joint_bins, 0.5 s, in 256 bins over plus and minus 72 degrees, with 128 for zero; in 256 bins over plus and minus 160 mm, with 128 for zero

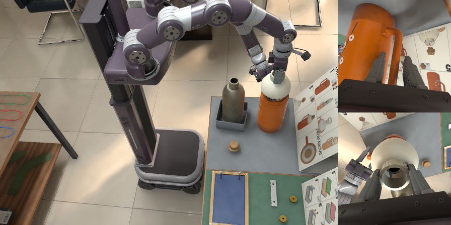R joints -11 58 7 61 0 53 -163, 590 -91 347, 1 0 -100, -10 -99 0, 55. L joints -5 90 15 51 -68 -40 28, 607 8 131, 47 -63 -61, 80 60 0, 38. Torso joints 918. Base. Camera 423 -1042 1344, -20 58 -79, 98 16 -13

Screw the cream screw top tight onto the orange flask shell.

128 128 128 128 128 128 128 109 128 128 128 128 127 128 129 20 128 128 128 128
